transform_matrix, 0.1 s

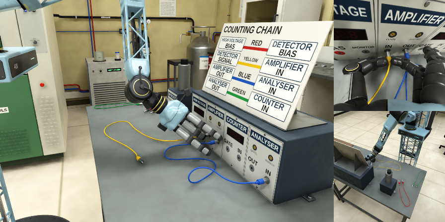R 763 -202 53, 78 -17 -61, -9 -98 15, 5, tips 0 -16 157, 30 96 176, 0 13 162, -30 95 176. Camera 442 -917 418, 24 91 -33, 97 -26 0
matrix: 0.625 -0.094 0.775 0.763 0.058 -0.984 -0.167 -0.202 0.779 0.149 -0.609 0.053; gripper: 0.005; thumb: 0.000 -0.016 0.157; index: 0.030 0.096 0.176; middle: 0.000 0.013 0.162; ring: -0.030 0.095 0.176

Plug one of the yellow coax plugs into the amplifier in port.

matrix: 0.623 -0.095 0.777 0.770 0.058 -0.984 -0.167 -0.202 0.780 0.149 -0.607 0.053; gripper: 0.000; thumb: 0.000 -0.002 0.149; middle: 0.000 -0.011 0.146
